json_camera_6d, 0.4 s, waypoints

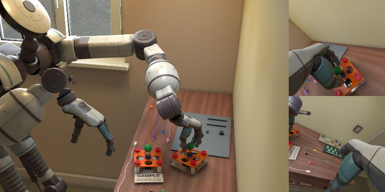R -177 162 1322, -1 89 45, 92 19 -35, 119, tips 21 -14 152, 30 130 154, 6 130 155. L 198 214 1690, 0 89 45, -73 31 -61, 45, tips 21 -25 153, 34 -90 154, 9 -90 154. Base. Camera 1059, 1 -89 -45
{"right": {"position": [-0.177, 0.162, 1.322], "rotation": [0.400, -0.407, 0.821, 0.917, 0.188, -0.353], "gripper": 0.119, "thumb": [0.021, -0.014, 0.152], "index": [0.030, 0.130, 0.154], "middle": [0.006, 0.130, 0.155]}, "left": {"position": [0.198, 0.214, 1.690], "rotation": [0.681, 0.328, -0.655, -0.732, 0.305, -0.609], "gripper": 0.045, "thumb": [0.021, -0.025, 0.153], "index": [0.034, -0.090, 0.154], "middle": [0.009, -0.090, 0.154]}, "base": [0.000, 0.000, 0.000]}

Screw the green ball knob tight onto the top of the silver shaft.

{"right": {"position": [-0.177, 0.161, 1.322], "rotation": [0.400, -0.409, 0.821, 0.917, 0.187, -0.353], "gripper": 0.119, "thumb": [0.021, -0.014, 0.152], "index": [0.030, 0.130, 0.154], "middle": [0.006, 0.130, 0.155]}, "left": {"position": [0.198, 0.216, 1.691], "rotation": [0.914, 0.194, -0.355, -0.405, 0.420, -0.812], "gripper": 0.029, "thumb": [0.023, -0.042, 0.150], "index": [0.033, -0.083, 0.153], "middle": [0.008, -0.083, 0.152]}, "base": [0.000, 0.000, 0.000]}
